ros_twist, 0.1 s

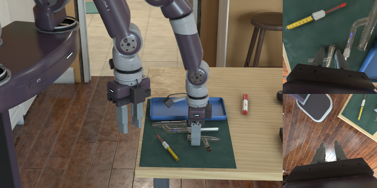R 368 -58 946, -1 0 -100, 59 81 -1, 32. L 473 243 744, 0 0 -100, -20 98 0, 36. Base. Camera 719 -1001 1534, -29 85 -45, 95 31 -3

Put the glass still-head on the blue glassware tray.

right_twist: {linear: {x: 0.000, y: 0.000, z: 0.000}, angular: {x: 0.00, y: 0.00, z: 0.00}}
right_gripper: {position: 0.032}
left_twist: {linear: {x: -0.006, y: 0.002, z: 0.001}, angular: {x: 0.00, y: 0.00, z: 0.00}}
left_gripper: {position: 0.000}
cmd_vel: {linear: {x: 0.000, y: 0.000}, angular: {z: 0.00}}
